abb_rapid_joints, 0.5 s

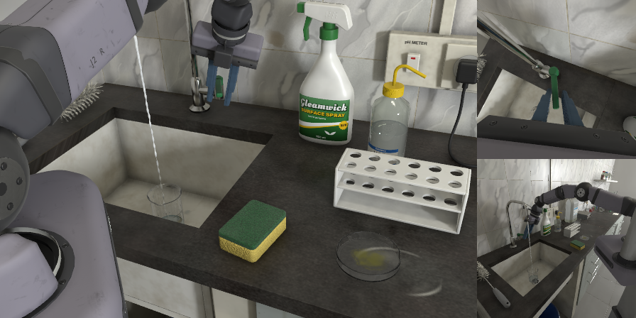R joints -49 66 45 23 54 -22, 425 549 925, -6 41 -91, 86 -45 -26, 26. Torso joints 844. Camera 172 -354 1346, 26 81 -53, 94 -34 -6
MoveAbsJ [-48.8,65.8,45.4,23.0,54.4,-22.2], vmax, fine, tool0;
g_MoveTo 26.2;
Set_torso [844.4];

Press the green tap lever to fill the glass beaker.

MoveAbsJ [-48.6,66.3,44.4,22.7,54.4,-21.7], vmax, fine, tool0;
g_MoveTo 25.1;
